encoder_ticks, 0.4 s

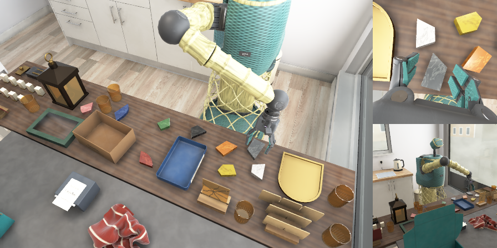R joints 115 8 60 109 88 67 117, 663 129 70, 31 -10 -95, -33 -94 -1, 80. Torso joints 573. Base. Camera 1332 -11 1002, -60 -17 -78, -25 97 -2
3355,2144,2736,3285,3053,2805,3382,80,573,0,0,2048

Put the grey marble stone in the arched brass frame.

3354,2145,2730,3292,3049,2806,3398,80,573,0,0,2048
